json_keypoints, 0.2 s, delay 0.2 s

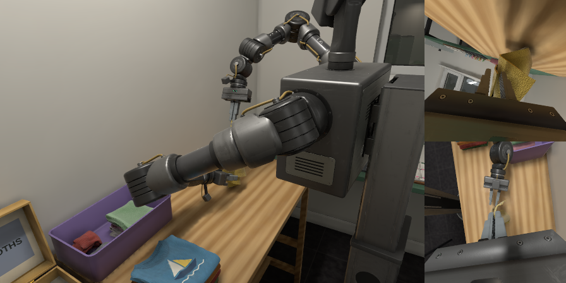R 460 -96 329, -8 42 -91, 98 18 0, 3. L 429 -41 96, -22 -89 -39, 97 -20 -10, 20. Base. Camera -161 784 662, 59 -71 -37, -78 -63 -4
{"right": {"points": [469.1, -145.5, 437.4, 448.5, -97.5, 328.8, 470.8, -93.5, 328.7]}, "left": {"points": [455.3, 65.9, 143.0, 448.3, -45.4, 94.3, 409.0, -37.4, 98.4]}, "base": [0.0, 0.0, 0.000]}

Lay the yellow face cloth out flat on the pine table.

{"right": {"points": [469.2, -145.6, 437.4, 447.8, -97.7, 328.8, 471.5, -93.4, 328.7]}, "left": {"points": [452.9, 53.6, 137.2, 446.1, -57.7, 88.4, 406.8, -49.7, 92.4]}}
